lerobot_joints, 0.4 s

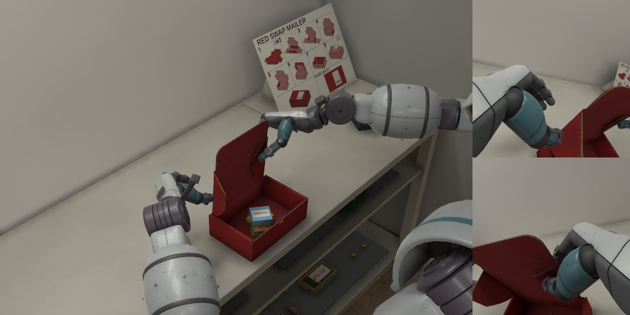R joints 74 54 -57 98 86 -29 45, 797 -147 175, 0 82 -57, 100 0 0, 3, tips 22 38 152, 30 61 153, 7 63 153. L joints 57 33 -30 99 63 -47 48, 802 66 166, 2 -82 -57, -100 -2 0, 50, tips 21 -23 154, 30 -94 155, 6 -94 154. Torso joints 444. Base. Camera -90 835 1154, 56 -57 -60, -71 -70 0
{"right_j1.pos": 73.6, "right_j2.pos": 53.7, "right_j3.pos": -56.7, "right_j4.pos": 97.8, "right_j5.pos": 85.5, "right_j6.pos": -28.8, "right_j7.pos": 44.7, "right_grip.pos": 2, "right_thumb_x.pos": 22.1, "right_thumb_y.pos": 38.3, "right_thumb_z.pos": 152.1, "right_index_x.pos": 29.7, "right_index_y.pos": 60.5, "right_index_z.pos": 153.2, "right_middle_x.pos": 7.0, "right_middle_y.pos": 62.7, "right_middle_z.pos": 152.9, "left_j1.pos": 57.4, "left_j2.pos": 33.4, "left_j3.pos": -30.0, "left_j4.pos": 98.9, "left_j5.pos": 62.7, "left_j6.pos": -47.5, "left_j7.pos": 47.8, "left_grip.pos": 42, "left_thumb_x.pos": 21.3, "left_thumb_y.pos": -22.9, "left_thumb_z.pos": 153.7, "left_index_x.pos": 29.8, "left_index_y.pos": -93.7, "left_index_z.pos": 154.7, "left_middle_x.pos": 6.2, "left_middle_y.pos": -93.5, "left_middle_z.pos": 154.4, "t1.pos": 444.1, "forward.pos": 0.0, "left.pos": 0.0, "turn_left.pos": 0.0}

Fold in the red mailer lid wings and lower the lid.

{"right_j1.pos": 73.4, "right_j2.pos": 53.4, "right_j3.pos": -57.0, "right_j4.pos": 97.4, "right_j5.pos": 85.2, "right_j6.pos": -28.7, "right_j7.pos": 44.5, "right_grip.pos": 0, "right_thumb_x.pos": 18.1, "right_thumb_y.pos": 61.4, "right_thumb_z.pos": 144.1, "right_index_x.pos": 28.7, "right_index_y.pos": 48.5, "right_index_z.pos": 147.2, "right_middle_x.pos": 6.9, "right_middle_y.pos": 50.7, "right_middle_z.pos": 146.0, "left_j1.pos": 55.5, "left_j2.pos": 31.5, "left_j3.pos": -30.9, "left_j4.pos": 102.6, "left_j5.pos": 56.5, "left_j6.pos": -48.0, "left_j7.pos": 52.9, "left_grip.pos": 42, "left_thumb_x.pos": 22.0, "left_thumb_y.pos": -22.8, "left_thumb_z.pos": 153.2, "left_index_x.pos": 29.8, "left_index_y.pos": -93.7, "left_index_z.pos": 154.8, "left_middle_x.pos": 6.2, "left_middle_y.pos": -93.5, "left_middle_z.pos": 154.3, "t1.pos": 443.7, "forward.pos": -0.1, "left.pos": 0.0, "turn_left.pos": 0.0}
